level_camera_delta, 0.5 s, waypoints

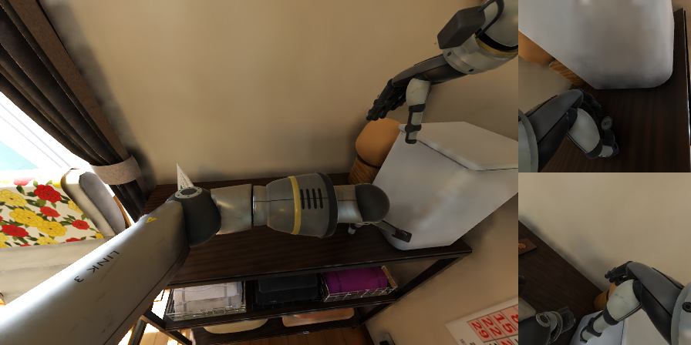R 234 124 296, 0 100 0, -10 0 100, 81, tips 13 -10 103, 18 89 104, 3 90 105, -11 90 102, -24 88 86. L 261 417 291, 0 100 0, -56 0 -83, 16, tips 14 -19 91, 14 -60 92, 5 -36 62, -9 -34 55, -18 -32 50. Camera 416, 0 62 79, 100 0 0

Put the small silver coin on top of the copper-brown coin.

R500500500 L500505500500500500495t500496500i500504500m500500500r500500499l499500500
